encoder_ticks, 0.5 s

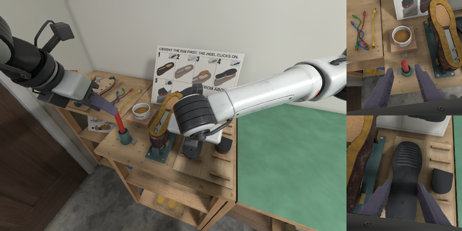R joints 101 25 -102 123 -113 95 123, 444 -116 902, 48 -21 -85, -41 -91 0, 59. L joints 83 51 -60 121 -102 92 42, 486 166 1019, 46 -20 -87, -41 -91 0, 48. Torso joints 309. Base. Head -6 43. Camera 153 -8 1283, 73 -7 -68, -10 -100 0
3193,2333,883,3449,763,3129,3444,59,2998,2626,1368,3422,890,3094,2520,48,309,0,0,2048,1984,2537

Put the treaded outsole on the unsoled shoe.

3320,2353,989,3366,921,3181,3306,53,2997,2626,1367,3423,889,3093,2521,48,310,0,0,2048,1984,2537
